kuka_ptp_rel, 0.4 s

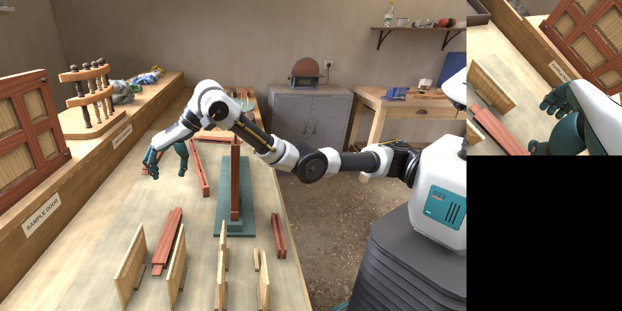R joints 102 14 39 -6 -91 2, 712 -410 255, 4 -6 -100, 95 -32 6, 48, tips 15 15 124, 21 79 125, 4 78 125, -13 79 121, -27 80 109. Torso joints 211. Base. Camera 886 177 598, -48 -76 -44, -85 53 1

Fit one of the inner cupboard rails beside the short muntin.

PTP_REL {A1 -6.58, A2 -0.32, A3 0.64, A4 -2.27, A5 2.74, A6 6.10}
GRIP(48.0)
